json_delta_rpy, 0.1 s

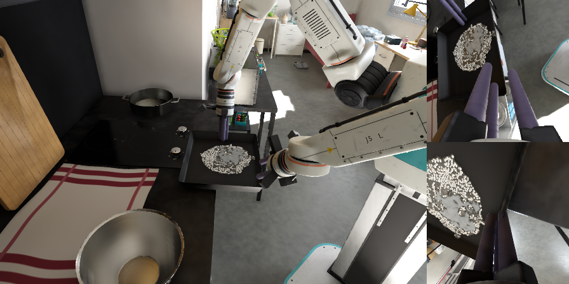R 244 -611 12, 21 20 -96, 26 -95 -14, 9. L 330 -343 65, -31 -61 -73, -67 68 -28, 36. Camera 856 -11 570, -56 -60 -56, -74 67 3

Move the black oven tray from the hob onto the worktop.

{"right": {"grip": 0.00}, "left": {"position": {"x": -0.5, "y": -0.2, "z": -1.1}}}
